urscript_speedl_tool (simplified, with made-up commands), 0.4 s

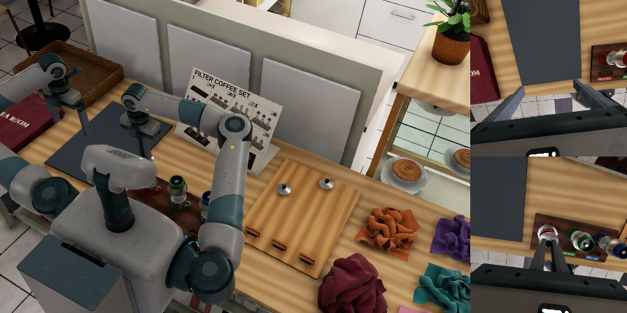R -275 1173 1088, 1 100 -1, 89 -1 -46, 15. L -552 1146 1200, 0 100 0, 89 0 -46, 128. Base. Camera 1381, 3 73 68, 100 -3 0

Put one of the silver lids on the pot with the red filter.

right: speedl(in_tool([-0.002, -0.003, 0.012, 0.00, 0.00, 0.00]), a=5)
right: rq_move(234)
left: speedl(in_tool([0.001, 0.001, 0.000, 0.00, 0.00, 0.00]), a=5)
left: rq_move(0)
set_base([0.000, 0.000, 0.000])
